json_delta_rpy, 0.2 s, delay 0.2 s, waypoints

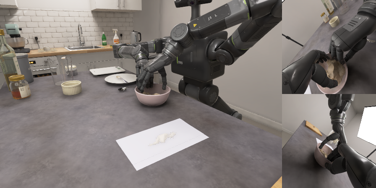R 422 117 951, 21 48 -85, 33 78 53, 0, tips 15 38 124, 20 52 125, 4 53 126, -13 60 121, -27 49 109. L 444 173 963, 1 0 -100, -92 40 0, 79, tips 15 0 124, 21 -94 126, 4 -94 125, -12 -94 122, -27 -95 107. Camera 808 702 1188, -47 -80 -37, -86 51 -2

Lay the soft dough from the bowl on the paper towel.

{"right": {"position": {"x": -0.5, "y": -0.4, "z": -0.1}, "rotation": {"roll": 0.2, "pitch": 0.6, "yaw": -0.6}, "thumb": {"thumb_x": 1.2, "thumb_y": 14.6, "thumb_z": -5.5}, "index": {"index_x": -0.5, "index_y": -9.7, "index_z": -3.9}, "middle": {"middle_x": 0.6, "middle_y": -6.7, "middle_z": -3.1}, "ring": {"ring_x": 0.2, "ring_y": -1.0, "ring_z": -0.1}, "little": {"little_x": 0.3, "little_y": 0.6, "little_z": -0.1}}, "left": {"position": {"x": 0.0, "y": 0.0, "z": -35.0}, "rotation": {"roll": -0.3, "pitch": 0.3, "yaw": 0.0}, "grip": 0.73, "thumb": {"thumb_x": 0.0, "thumb_y": -5.0, "thumb_z": 0.0}, "index": {"index_x": 0.0, "index_y": 5.2, "index_z": 0.0}, "middle": {"middle_x": 0.0, "middle_y": 4.6, "middle_z": 0.0}, "ring": {"ring_x": 0.0, "ring_y": 4.6, "ring_z": 0.0}, "little": {"little_x": 0.0, "little_y": 4.0, "little_z": 1.0}}}
